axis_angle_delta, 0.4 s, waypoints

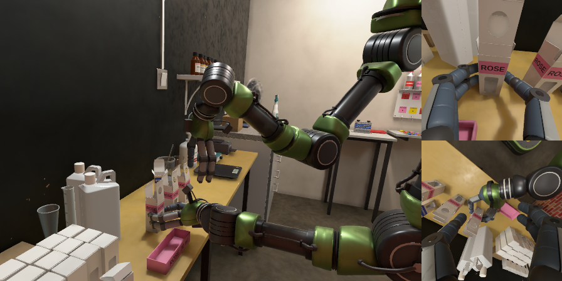R 569 85 205, 5 1 -100, -67 74 -3, 90, tips 0 -54 145, 12 53 147, -12 53 147. L 681 89 49, 97 0 -26, 0 -100 0, 37, tips 0 27 145, 12 -27 147, -12 -27 147. Base. Camera 347 675 422, 30 -93 -21, -95 -31 5

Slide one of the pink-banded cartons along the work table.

right position: 0.0 0.0 -0.2; gripper: 9.0; thumb: 0.0 0.0 0.1; index: 0.0 0.0 0.0; middle: 0.0 0.0 0.0
left position: -3.4 -2.9 0.5; gripper: 2.1; thumb: 0.0 -0.5 -0.1; index: 0.0 0.5 -0.1; middle: 0.0 0.5 -0.1
base: 0.0 0.0 0.0
